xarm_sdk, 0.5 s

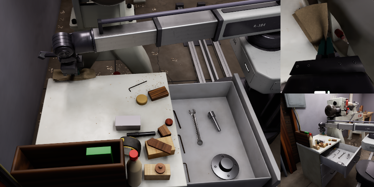R 826 68 638, 0 -27 -96, -2 -96 27, 3. Base. Camera 620 807 1383, -5 -63 -77, -100 7 0
arm.set_servo_cartesian([825.7, 67.6, 637.8, 164.1, -0.5, -0.8])
arm.set_gripper_position(26)
base.move(0.0, 0.0, 0.0)

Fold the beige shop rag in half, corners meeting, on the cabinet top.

arm.set_servo_cartesian([826.4, 65.9, 645.9, 156.9, -1.3, -2.6])
arm.set_gripper_position(0)
base.move(0.0, -0.1, 0.0)
